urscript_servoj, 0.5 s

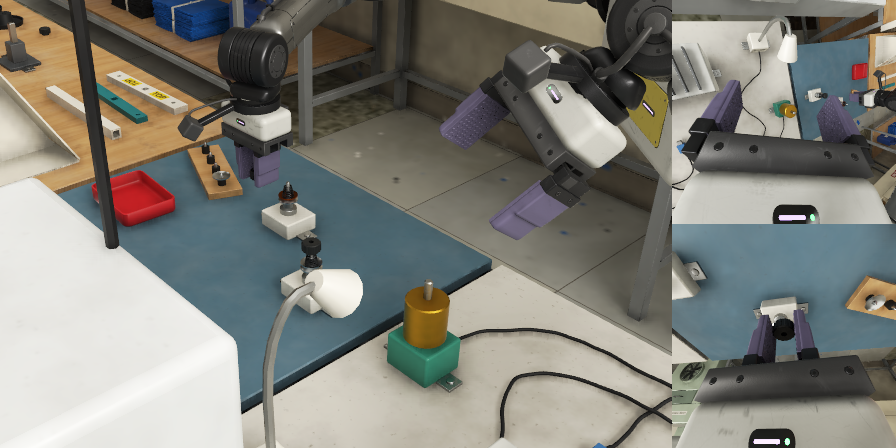R joints 90 20 -101 81 92 -80 -161, 586 -71 905, 0 0 -100, 66 -75 0, 25. L joints 13 74 28 137 82 -95 -115, 377 408 1152, 68 -7 -73, 27 -90 34, 94. Torso joints 285. Base. Camera 540 1034 1490, -5 -85 -52, -100 5 1
servoj([1.5690, 0.3497, -1.7561, 1.4095, 1.6015, -1.3904, -2.8021]) # right
rq_move(187) # right
servoj([0.2335, 1.2992, 0.4822, 2.3916, 1.4298, -1.6621, -2.0150]) # left
rq_move(0) # left
set_torso([0.285])
set_base([0.000, 0.000, 0.0000])

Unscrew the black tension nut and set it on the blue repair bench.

servoj([1.4585, 0.2195, -1.7881, 1.1295, 1.5744, -1.3092, -2.7905]) # right
rq_move(198) # right
servoj([0.2364, 1.3031, 0.4801, 2.3896, 1.4329, -1.6597, -2.0141]) # left
set_torso([0.284])
set_base([0.000, 0.000, -0.0004])
